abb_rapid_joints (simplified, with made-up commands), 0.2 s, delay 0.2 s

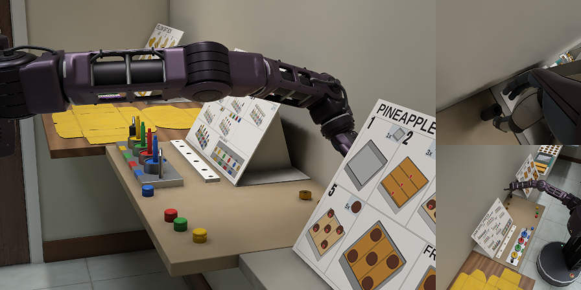R joints 100 47 -131 42 82 -73 94, 544 -553 73, 0 0 -100, -9 -100 0, 37, tips 13 14 104, 20 64 105, 5 65 106, -8 34 55, -18 33 50. Torso joints 578. Base. Camera -443 -1050 463, 73 63 -27, 66 -75 1
MoveAbsJ [100.3,47.5,-130.9,42.1,81.6,-72.8,94.3], v10, fine, tool0;
g_MoveTo 37.4;
Set_thumb [12.7,14.5,104.5];
Set_index [20.4,64.4,105.5];
Set_middle [5.2,64.6,105.6];
Set_ring [-8.0,33.7,55.2];
Set_little [-17.6,32.6,50.1];
Set_torso [578.0];
Set_base [0.0,0.0,0.0];

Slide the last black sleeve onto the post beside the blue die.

MoveAbsJ [96.7,47.0,-130.1,41.1,81.5,-70.6,95.6], v80, fine, tool0;
Set_thumb [11.9,14.7,104.5];
Set_ring [-8.1,33.8,55.0];
Set_little [-17.4,32.5,50.1];
